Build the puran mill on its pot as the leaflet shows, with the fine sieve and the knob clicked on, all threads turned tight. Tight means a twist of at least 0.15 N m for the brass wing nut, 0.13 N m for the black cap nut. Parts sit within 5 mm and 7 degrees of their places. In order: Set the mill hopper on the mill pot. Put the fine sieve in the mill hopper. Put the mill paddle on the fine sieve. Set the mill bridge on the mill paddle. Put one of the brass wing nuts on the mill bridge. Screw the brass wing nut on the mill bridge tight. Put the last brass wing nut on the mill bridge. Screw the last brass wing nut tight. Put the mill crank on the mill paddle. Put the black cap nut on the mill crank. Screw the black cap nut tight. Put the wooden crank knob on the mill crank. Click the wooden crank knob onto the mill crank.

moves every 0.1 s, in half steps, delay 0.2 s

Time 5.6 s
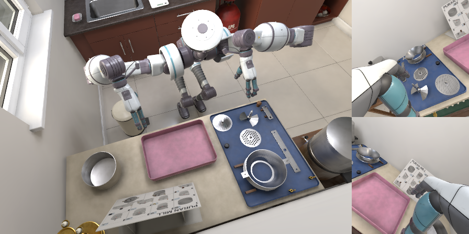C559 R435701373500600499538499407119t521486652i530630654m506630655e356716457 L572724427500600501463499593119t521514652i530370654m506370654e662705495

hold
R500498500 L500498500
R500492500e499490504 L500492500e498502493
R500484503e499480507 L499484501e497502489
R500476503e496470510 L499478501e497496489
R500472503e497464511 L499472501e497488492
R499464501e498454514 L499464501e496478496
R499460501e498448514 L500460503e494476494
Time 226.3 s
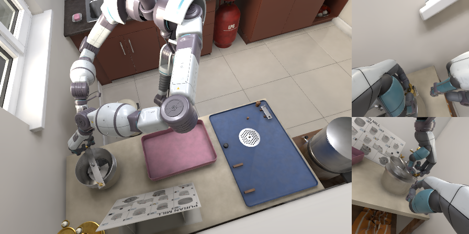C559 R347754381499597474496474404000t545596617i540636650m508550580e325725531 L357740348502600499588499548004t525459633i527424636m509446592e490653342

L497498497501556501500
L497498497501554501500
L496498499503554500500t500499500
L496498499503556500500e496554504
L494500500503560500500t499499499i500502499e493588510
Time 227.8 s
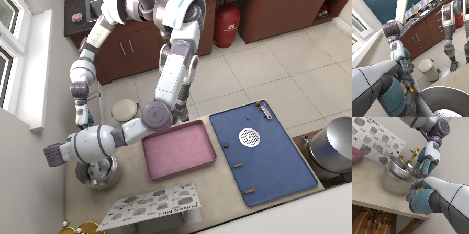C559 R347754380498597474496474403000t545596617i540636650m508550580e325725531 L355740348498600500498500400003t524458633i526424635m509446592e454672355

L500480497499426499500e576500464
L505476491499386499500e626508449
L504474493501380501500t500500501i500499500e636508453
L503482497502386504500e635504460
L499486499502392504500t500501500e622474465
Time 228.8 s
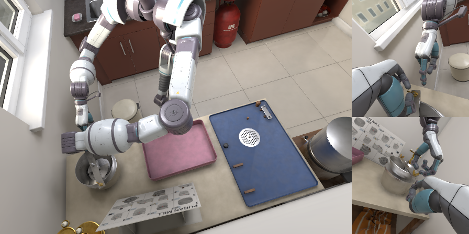C559 R347754381499597474496474404000t545596617i540636650m508550580e325725531 L355735347501600499592498461003t524459633i527425635m509446592e488661343

L501496501500440503500e513446493
L503500503500442503500
L503500500499442501500
L503500500500436500500e496502502
L501500501500430500500
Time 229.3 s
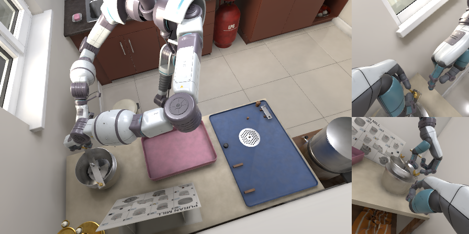C559 R347754381499597474496474403000t545596617i540636650m508550580e325725531 L356735347500600500599500515003t524459633i527425635m509446592e492652342

L500498503499426501500
L500500503499418501500e459522505
L500500503497402500500
L500500503499390499500e411520518
L500500506499382499500
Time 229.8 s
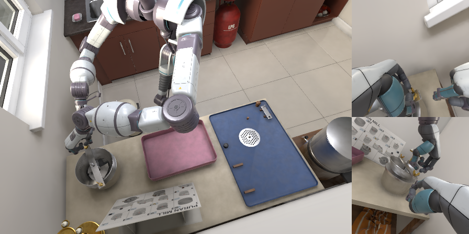C559 R347754381499597474496474403000t545596617i540636650m508550580e325725531 L357735347499600501563500578003t524459633i527425635m509446592e485657343

L500498506499392499500e395524529
L502504507497432497500
hold
L501496499498496496500
hold
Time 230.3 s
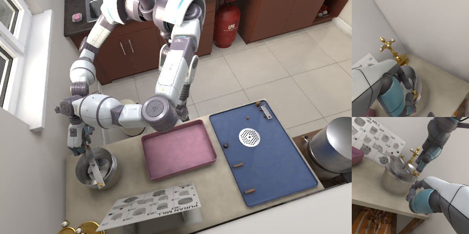C559 R346755381499597474496474403000t545596617i540636650m508550580e325725531 L357735348499600500498500600003t524459633i527425635m509446592e467662348

hold
L503510503
L511520503
L513526501
L508524500
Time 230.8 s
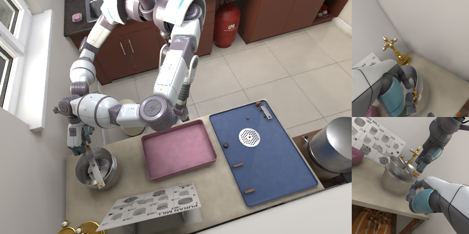C559 R347754381499597474496474403000t545596617i540636650m508550580e325725531 L357736348500600500497500600003t524459633i527425635m509446592e467663348

L500518500500534500500e530494492
L497512497501582499500e570474479
L498500493501612499500e598464472
L501500496503616500500
L498498496501608501500t500499500e583472482
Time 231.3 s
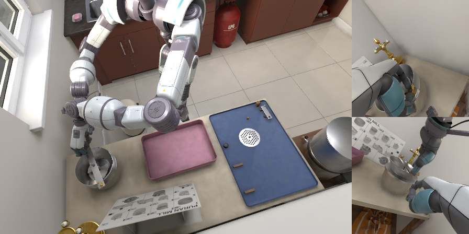C559 R346754381499597474496474404000t545596617i540636650m508550580e325725531 L358740348502600500532500595004t524459633i527425635m509446592e478660345

L498500496503594503500
L497498497503582503500e538460492
L499500499503574503500e518454495
L499498499501566501500
L499500499501558501500i500502500
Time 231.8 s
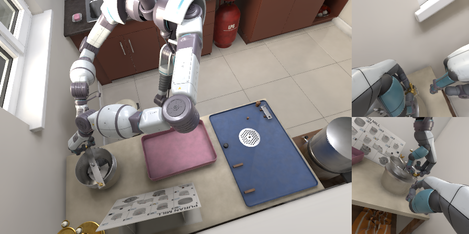C559 R347754381499597474496474403000t545596617i540636650m508550580e325725531 L357740347502600499592499540004t524459633i526424635m509446592e490651342

L496500499503554500500
L496498499503554500500
L494500500503556500500t499499500i500503499e497548503
L496500502501558501500e497584506
L497502503500560500500e490602513
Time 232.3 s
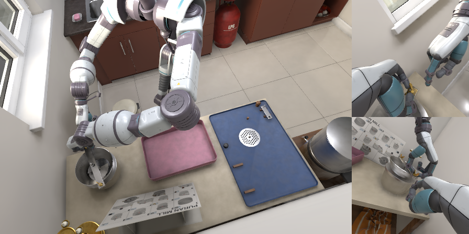C559 R347754381499597474496474403000t545596617i540636650m508550580e326725531 L356740347501600500599499485004t524459633i526424636m509446592e489652342

L499500501500562500500t500498500i500502499e476600519
L497500500501570499500e453590527
L496504502500584497500
L496502502500596497500
L496502504498606496500
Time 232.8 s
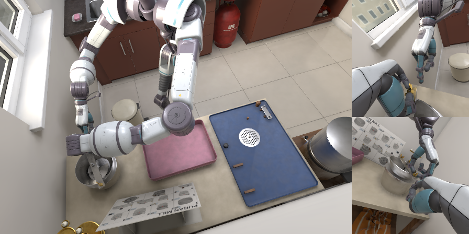C559 R347754381498597474496474403000t545596617i540636650m508550580e325725531 L356740348500600500573500432003t524458634i526425636m509446592e481674347

L497502503498614496500e362484540
L497500503498620496500i500502499
L499496501498614496500e368466548
L497490500496538496500t500500499
L498482496496446496500e550496476
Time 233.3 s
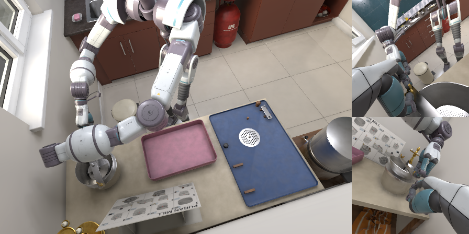C559 R347754381498597474496474403000t545596617i540636650m508550580e325725531 L355740349499600502494502400002t524458634i527425635m509446592e450672357

L504476490497390497500i500500499e618506452
L507474490499380501500i500499500e637504451
L506484494500384503500e638504457
L500486497499390504500t500501500i500499501e626486463
L499492499499400504500e604448466
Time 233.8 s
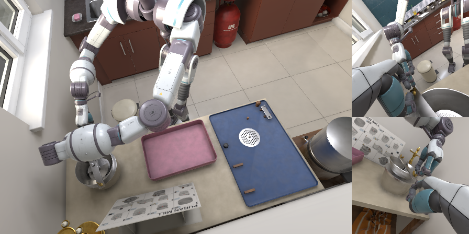C559 R347754380499597474496474403000t545596617i540636650m508550580e326725531 L356736348502600500547499412002t524458633i527426634m509446592e472672349

L501496499500414506500e579434473
L503494497500426506500
L504500498500434506500
L501500499499436504500e531454491
L503498500500438503500e517444494
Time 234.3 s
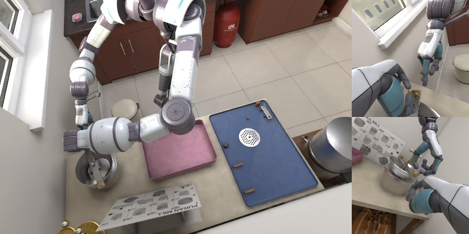C559 R347754381499597474496474403000t545596617i540636650m508550580e325725531 L356735347501600500597499475003t524459633i527425635m509446592e490660343

L501498501500440503500
L501498501499442501500
L504504501499438501500e499498499
L503498500499432501500
L503498500499428501500
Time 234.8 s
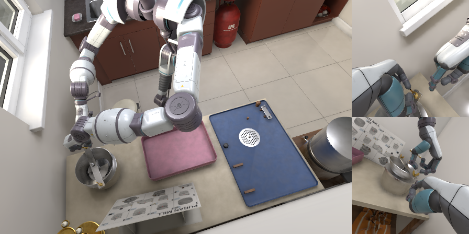C559 R347754381499597474496474403000t545596617i540636650m508550580e326725531 L356735347501600501598499522003t524459633i527425635m509446592e492653342

L500498503497422500500e465520505
L500500503497408500500
L499500504497394500500e417520515
L500500506499384499500
L500498506497384497500e388524531
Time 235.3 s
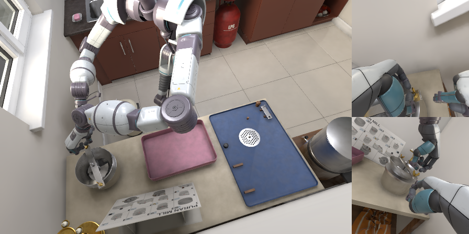C559 R347754381499597474496474403000t545596617i540636650m508550580e325725531 L357734347499600501559499580003t524459633i527425635m509446592e482658344

L500502506497420497500
L500500503496464496500
hold
hold
hold
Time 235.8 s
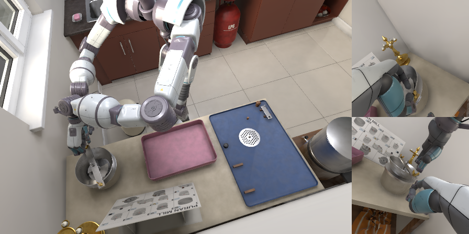C559 R347754381499597474496474403000t545596617i540636650m508550580e325725531 L357735348500600500497500600003t524459633i527425635m509446592e467662348

hold
L504512501
L510522504
L510530504
L504524501501508501500
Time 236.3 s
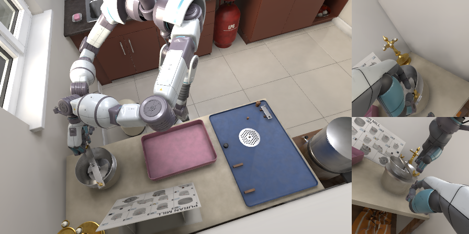C559 R347754381499597474496474403000t545596617i540636650m508550580e325725531 L358737348501600500497500600003t524459633i527425635m509446592e467663348

L497516497501548501500e544486486
L496506496500592500500e583468474
L500498494500616500500
L501500496503616500500t500499500e597470476
L500498494501604501500
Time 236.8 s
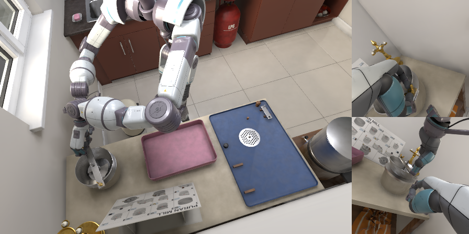C559 R346754381499597474496474404000t545596617i540636650m508550580e325725531 L358740348501600500537500593004t524459633i527425635m509446592e480660345

L497498497501588501500e554470490
L497500497503580503500t499499500e531456494
L497500497504572501500
L497500497503564503500
L497500497501556501500
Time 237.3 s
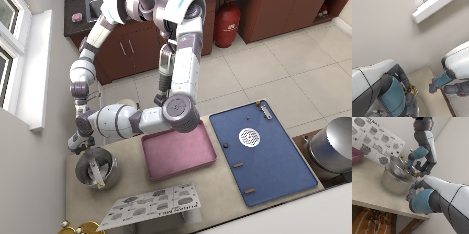C559 R347754380499597474496474404000t545596617i540636650m508550580e325725531 L357740348501600499593499536004t524459633i527424635m509446592e490651342

L497498497501554501500
L496500499503554500500i500502500
L496500499503556500500e494554503
L496500502501560499500e492588509
L497502500501562499500e485604516
